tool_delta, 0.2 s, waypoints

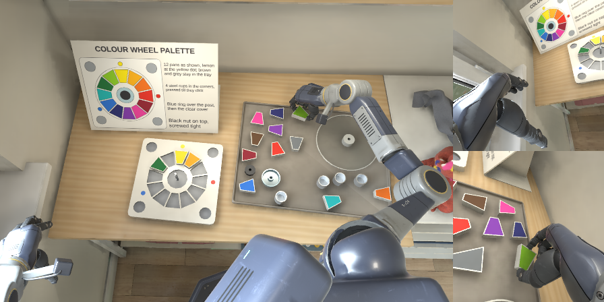R 241 1036 607, 0 100 0, -78 0 63, 25, tips 15 19 124, 16 74 125, 6 43 66, -10 41 58, -21 40 53. L -376 795 130, 0 100 0, 33 0 -94, 96, tips 15 12 123, 21 -106 124, 4 -106 125, -13 -107 122, -28 -104 102. Base. Camera 1847, 0 91 41, 100 0 0

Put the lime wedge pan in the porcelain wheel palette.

R510505485500500501485t501514498i502485497m500501497r499501498l500501498 L500500500500500500500 B500500500
